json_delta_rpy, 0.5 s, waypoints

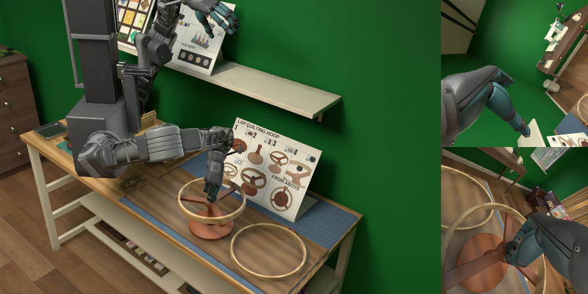R 426 -188 153, -18 0 -98, 1 -100 0, 18, tips 15 23 124, 15 67 126, 7 45 63, -10 43 55. L 436 -114 733, 56 4 -83, -58 73 -36, 96, tips 15 12 123, 21 -106 124, 4 -106 125, -13 -107 122. Base. Camera 520 -1416 1098, -5 86 -51, 100 7 3

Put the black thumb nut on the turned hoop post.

{"right": {"position": {"x": -2.7, "y": -1.0, "z": -0.2}, "rotation": {"roll": 0.1, "pitch": 0.0, "yaw": -44.2}, "grip": 0.03, "thumb": {"thumb_x": 3.4, "thumb_y": 21.4, "thumb_z": -5.9}, "index": {"index_x": 3.6, "index_y": -21.0, "index_z": -6.9}, "middle": {"middle_x": 0.0, "middle_y": 0.1, "middle_z": 0.0}, "ring": {"ring_x": 0.0, "ring_y": -0.8, "ring_z": 0.7}}, "left": {"position": {"x": -0.2, "y": -0.4, "z": -0.1}}}
